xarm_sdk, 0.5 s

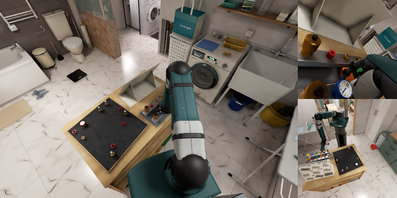R 550 -133 82, 0 0 -100, 96 -29 0, 16, tips 1 24 124, 28 67 125, 7 45 69. Base. Head -18 52. Camera 11 150 1001, 59 -19 -79, -31 -95 0
arm.set_servo_cartesian([549.7, -132.9, 82.3, 179.7, -0.1, 73.0])
arm.set_gripper_position(144)
arm.move_thumb(0.9, 24.3, 124.2)
arm.move_index(28.2, 66.6, 125.2)
arm.move_middle(6.6, 44.5, 69.0)
base.move(0.0, 0.0, 0.0)
head.move(-18.2, 51.8)

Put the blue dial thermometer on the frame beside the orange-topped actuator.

arm.set_servo_cartesian([550.0, -133.0, 82.1, 179.7, -0.1, 73.0])
arm.set_gripper_position(147)
arm.move_thumb(-4.5, 23.4, 124.4)
arm.move_index(33.3, 68.4, 125.7)
arm.move_middle(6.6, 44.6, 68.4)
